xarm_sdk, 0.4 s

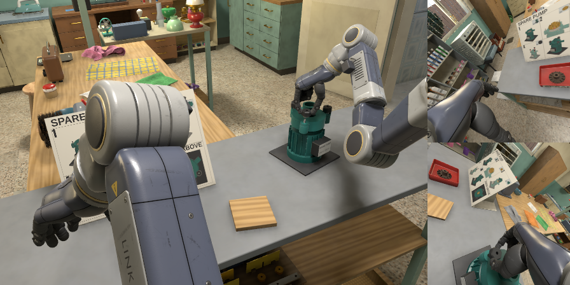R 428 -489 201, 1 1 -100, 97 23 1, 11, tips 15 27 124, 16 63 125, 6 45 63, -10 43 56, -22 42 51. L 513 240 329, 0 0 -100, -100 -3 0, 96, tips 15 12 123, 21 -106 124, 4 -106 125, -13 -107 122, -28 -104 102. Base. Camera 224 432 667, 42 -73 -53, -88 -47 -4
right.set_servo_cartesian([428.5, -488.7, 201.0, 179.5, -0.2, 103.1])
right.set_gripper_position(100)
right.move_thumb(14.9, 27.4, 124.2)
right.move_index(15.8, 62.6, 125.5)
right.move_middle(6.5, 44.8, 62.6)
right.move_ring(-10.0, 43.4, 55.6)
right.move_little(-21.9, 41.6, 51.0)
left.set_servo_cartesian([513.1, 239.7, 329.0, 179.8, 0.0, -88.2])
left.set_gripper_position(850)
left.move_thumb(15.1, 12.0, 123.1)
left.move_index(21.1, -105.7, 124.2)
left.move_middle(4.0, -106.2, 125.3)
left.move_ring(-12.5, -106.9, 121.5)
left.move_little(-28.1, -104.4, 102.2)
base.move(0.0, 0.0, 0.0)

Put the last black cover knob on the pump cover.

right.set_servo_cartesian([429.7, -486.9, 199.8, 179.7, 0.0, 103.3])
right.set_gripper_position(0)
right.move_thumb(16.7, 44.9, 119.3)
right.move_index(18.2, 45.8, 119.5)
right.move_middle(6.4, 44.3, 63.3)
right.move_ring(-10.2, 43.7, 55.4)
right.move_little(-21.3, 41.1, 51.4)
left.set_servo_cartesian([513.2, 239.6, 329.1, 179.8, 0.0, -88.3])
